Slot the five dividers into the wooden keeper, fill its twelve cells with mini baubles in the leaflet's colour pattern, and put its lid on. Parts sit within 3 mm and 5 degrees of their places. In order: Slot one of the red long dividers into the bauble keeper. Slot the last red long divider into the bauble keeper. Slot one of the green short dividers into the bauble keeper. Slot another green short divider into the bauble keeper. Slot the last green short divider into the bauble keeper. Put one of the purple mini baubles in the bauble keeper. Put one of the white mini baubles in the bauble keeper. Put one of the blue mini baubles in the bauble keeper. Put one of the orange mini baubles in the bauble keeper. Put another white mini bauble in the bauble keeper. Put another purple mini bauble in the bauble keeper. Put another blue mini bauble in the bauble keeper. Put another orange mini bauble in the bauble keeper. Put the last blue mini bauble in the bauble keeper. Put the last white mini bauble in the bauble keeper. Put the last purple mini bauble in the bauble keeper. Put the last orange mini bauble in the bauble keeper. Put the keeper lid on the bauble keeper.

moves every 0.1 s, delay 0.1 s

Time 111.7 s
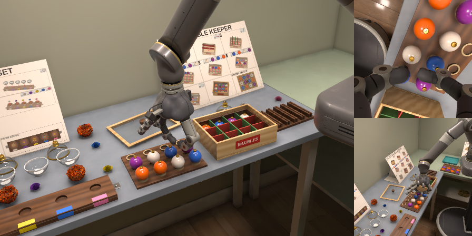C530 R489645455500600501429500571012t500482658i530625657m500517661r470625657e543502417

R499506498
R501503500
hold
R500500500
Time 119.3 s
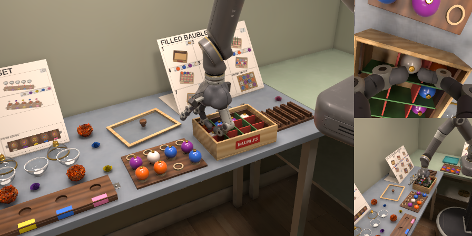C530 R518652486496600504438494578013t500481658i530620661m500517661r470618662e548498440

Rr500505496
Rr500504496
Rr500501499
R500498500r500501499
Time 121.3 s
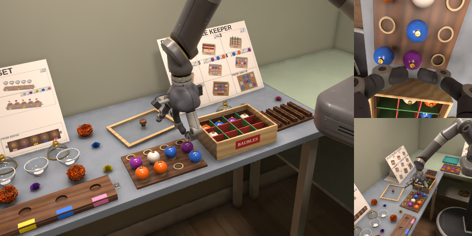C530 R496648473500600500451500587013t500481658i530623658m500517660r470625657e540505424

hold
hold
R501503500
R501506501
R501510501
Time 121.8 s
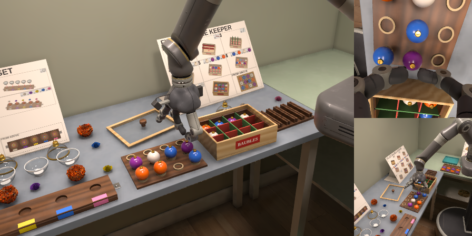C530 R496649473500600500451500587013t500481658i530623658m500517660r470625657e540505425

R501512501
R501510501
R500505500
hold
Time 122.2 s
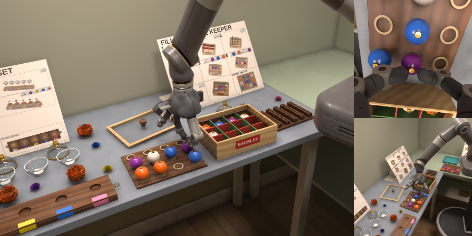C530 R496653474500600500451500587013t500481658i530623658m500517660r470625657e538508426

R500500500
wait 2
R500500500t500505500m500496500
Rm500495500
Rt500505500
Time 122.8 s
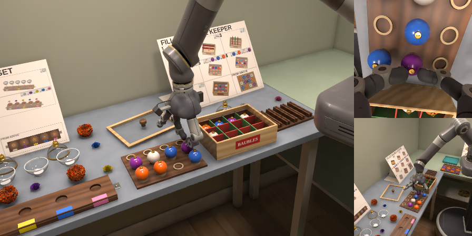C530 R496653474500600500451500587011t500481658i530623658m500516660r470625657e537508426

R500500500t500504500m500495500
Rt500504500m500495500
Rt500501500m500499500
Rt500501498i500500499m500497498r500498502
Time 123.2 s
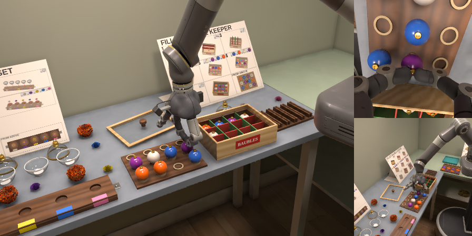C530 R496653474500600500451500587002t500486659i530623658m500511661r470625657e537508426

Ri500497503m500496497r500494505
Rt500503497i500495505m500495497r500493506
Rt500503498i500495504r500493506
R500499500i500495504m500496498r500492506
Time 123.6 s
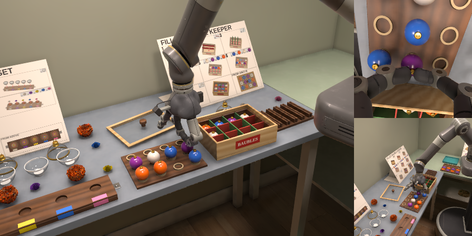C530 R496654474500600500451500587002t500485658i530620661m500511660r470620661e537508426

R500498500
R500497500i500499500r500497502
R500495500r500496502
R500494500i500501499r500496503
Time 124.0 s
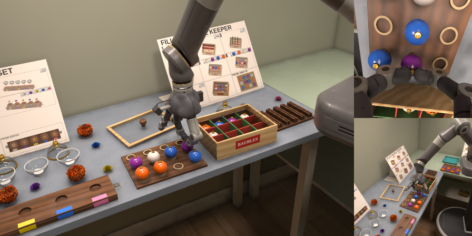C530 R496653474500600500451500587002t500485658i530613667m500511660r470613667e538508426

hold
R501499500501500500500r500495503
Rr500499501
R500500500
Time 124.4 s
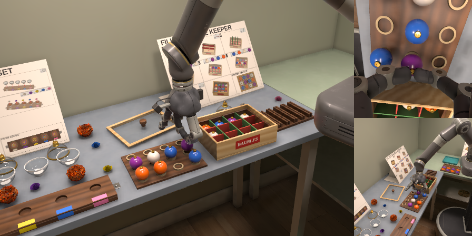C530 R496651474500600500451500587002t500485658i530610669m500511660r470608670e538507425

R500499501i500504497r500499500
R500496501r500502498
R501491500
R505483501r500499501
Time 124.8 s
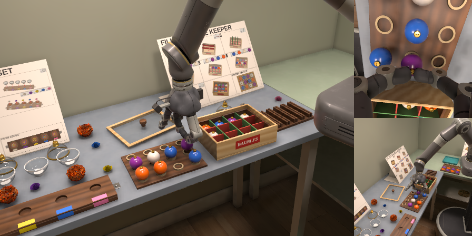C530 R496650474500600501451499587002t500485658i530610669m500511660r470608670e539506425

R509476504
R519473510499502500500
R530474515499503500500r500499500
R537479518500503500500r500501499
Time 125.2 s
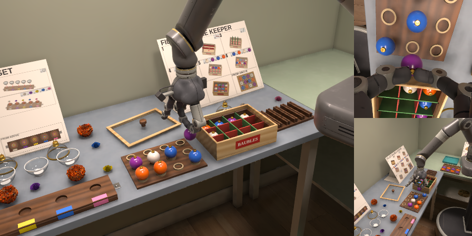C530 R501641476500600500452500588002t500485658i530610669m500511660r470607671e545499425

R541486520500504499500e517483508
R540494520499504499500r500499500e513489511
R538500519499503499500e510493514
R533507516500503499500
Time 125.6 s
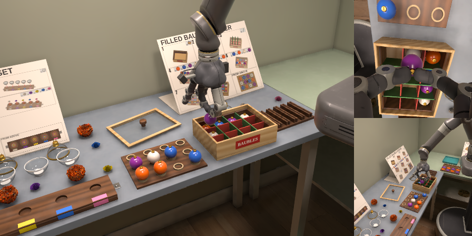C530 R520635486500600500457500590002t500485658i530610669m500511660r470606671e554490432

R526512513
R516516508500501500500
R508517504500501500500
R503512502
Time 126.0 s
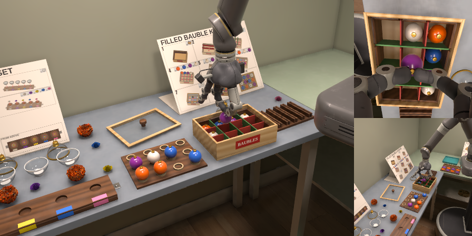C530 R529639490500600499459500591002t500485658i530610669m500511660r470605671e554491437

R500507500
R500503500
R500501500
hold
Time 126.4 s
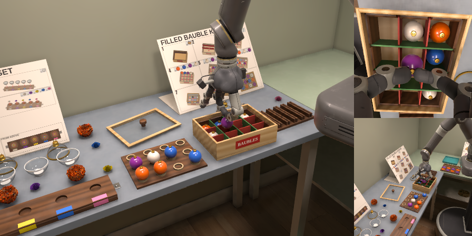C530 R530643491500600500460500592002t500485658i530610669m500511660r470605671e552493439

hold
R500503499
R500506499501500500500
R500511499502501501500
R500514499503501501500
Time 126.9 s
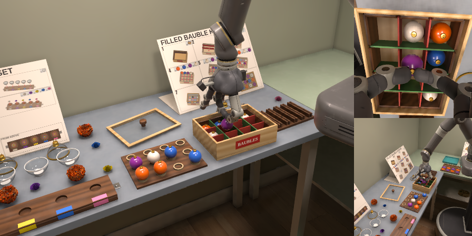C530 R530645491500600501460499592002t500485658i530610669m500511660r470605671e552494439

R501514500
R501512500
R500508500
R500505500
